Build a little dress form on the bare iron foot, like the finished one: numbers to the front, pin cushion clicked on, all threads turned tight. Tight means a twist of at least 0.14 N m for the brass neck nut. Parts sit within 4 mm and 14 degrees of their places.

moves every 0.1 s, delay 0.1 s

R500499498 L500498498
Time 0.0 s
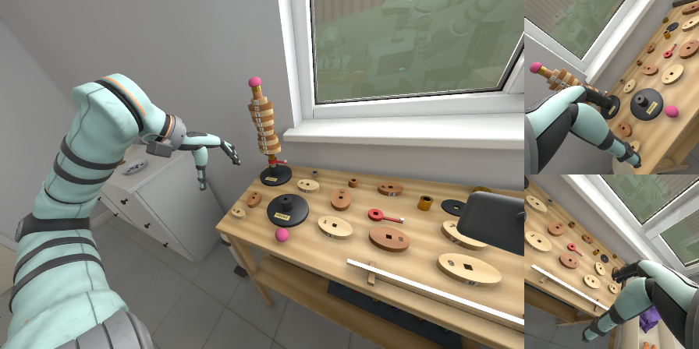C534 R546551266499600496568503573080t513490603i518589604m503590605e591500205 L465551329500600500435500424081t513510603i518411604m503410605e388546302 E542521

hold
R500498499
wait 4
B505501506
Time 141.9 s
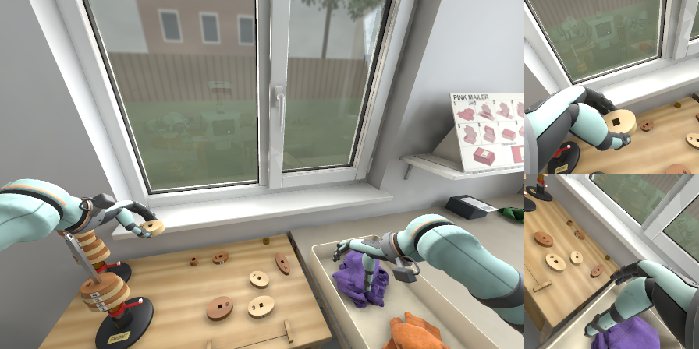C526 R555604322481598491455500589077t512495605i518584605m504584605e621591257 L428575333549585517532500405037t513486605i518436606m503435605e367558247 E503518

L450474490t500479495m500508498e496515485
L458478491500498500500
L469484493
L484490496
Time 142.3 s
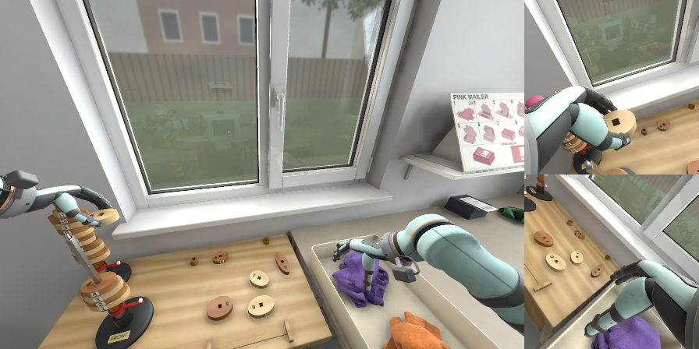C526 R555603322481598490455500589077t512495605i518584605m504584605e621590257 L407563329549585517533500406037t512486605i518436606m503435605e366561239 E503518

L495496497
hold
R501499499
hold
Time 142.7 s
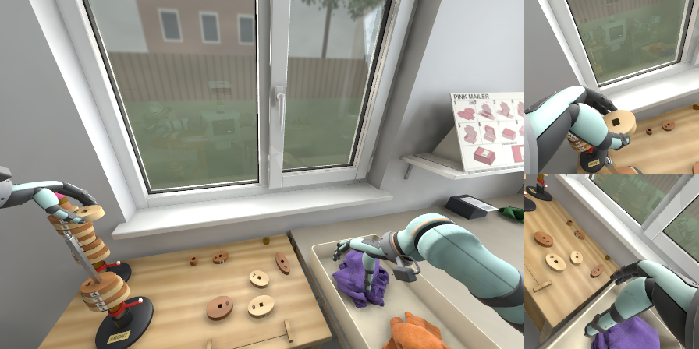C526 R555603322481598491455500589077t512495605i518584605m504584605e621590257 L402561328549585518534500406037t512486605i518436606m503435605e365561238 E503518

hold
L501499499
L502499499
Lt502479496
hold
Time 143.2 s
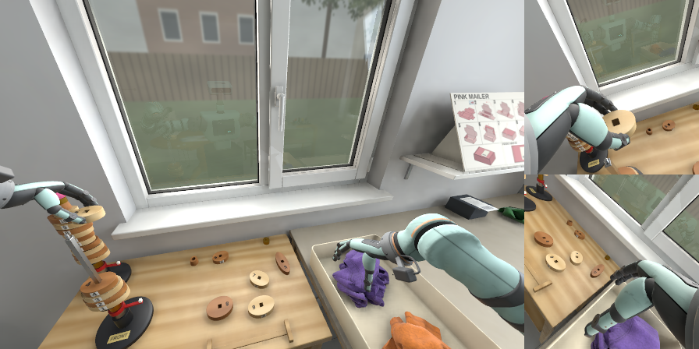C526 R555603322481598491455500589077t512495605i518584605m504584605e621590257 L403561328549586518534500406037t512486605i518436606m503435605e366561238 E503518

hold
L495499491
L491500484500500501500
L489500481
L489501482
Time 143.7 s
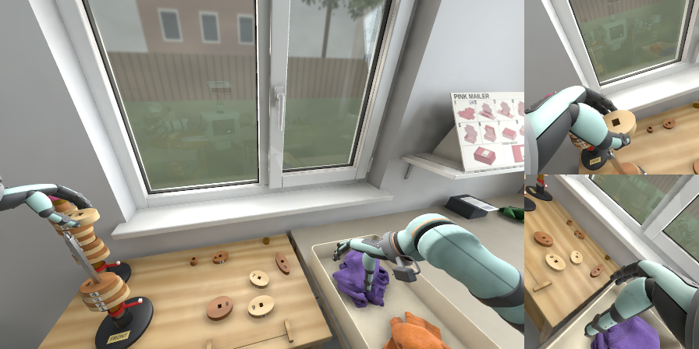C526 R555603322481598491455500589077t512495605i518584605m504584605e621590257 L401561325548586518534500406037t512486605i518436606m503435605e365564236 E503518

L492501486
L495502491
L499503496
L501505498499501501500
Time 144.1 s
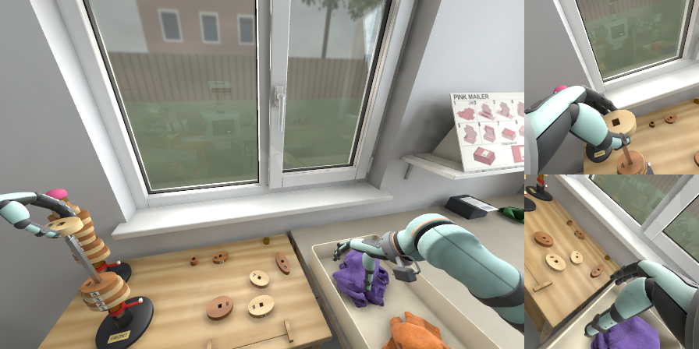C526 R555603322481598491455500589077t512495605i518584605m504584605e621590257 L397563319548586518534501406037t512486605i518436606m503435605e365570232 E503518

L501506499
L500508499
L500510498
L501510498
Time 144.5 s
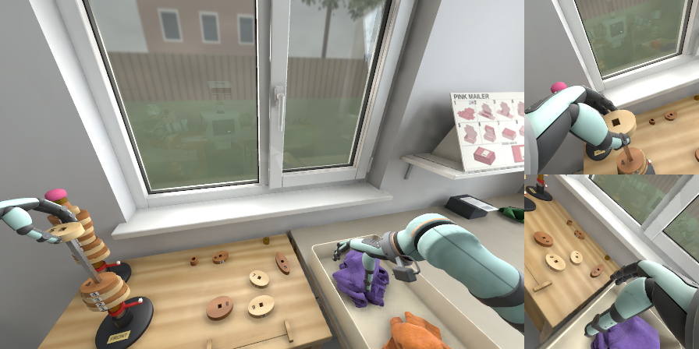C526 R555603322481598491455500589077t512495605i518584605m504584605e621590257 L397566319547586517533500406037t512486605i518436606m503435605e365572232 E503518

L501505499
L501501499
hold
hold
